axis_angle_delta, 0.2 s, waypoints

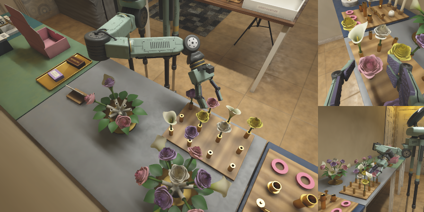R 577 477 127, 53 56 -64, 72 -69 0, 72. Base. Camera 1110 440 737, -58 -21 -79, -31 95 -3

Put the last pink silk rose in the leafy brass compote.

position: 0.2 0.2 -0.4; rotation: 0.85 -0.23 0.47 0.1
base: 0.0 0.0 0.0
